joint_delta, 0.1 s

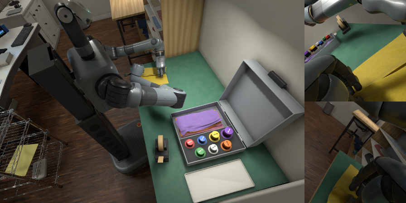R joints 55 23 -95 117 9 -53 62, 314 200 777, 7 14 -99, 42 89 15, 11, tips 18 37 122, 25 65 125, 6 64 125, -13 40 67. L joints 22 38 -26 106 90 -92 -71, 445 107 777, -7 -14 -99, 42 89 -15, 10, tips 18 -35 122, 25 -62 124, 6 -62 124, -13 -41 62. Torso joints 592. Base. Camera 63 -652 1599, 20 56 -80, 86 -49 -13

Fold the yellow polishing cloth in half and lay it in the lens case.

R499499500498499502500503t499496501i500500500m500500500r500500499 L500500500498499500498503t499504501i500500500m500500500r500500502 B500500500
